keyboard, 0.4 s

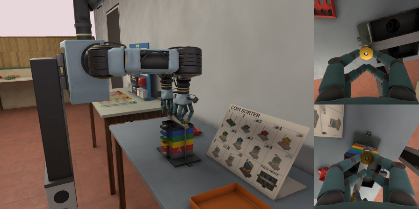R 118 347 1048, -1 100 0, -78 0 -63, 21, tips 18 -18 130, 19 19 131, -19 5 125, -19 -5 125. L 46 347 1177, 0 100 0, 15 0 -99, 20, tips 18 17 130, 19 -19 131, -19 -4 126, -19 5 126. Base. Camera 567, -1 25 97, 100 2 0

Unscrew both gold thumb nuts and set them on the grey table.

R> a4 s13 q42 x15 L> d9 s10 q41 x15
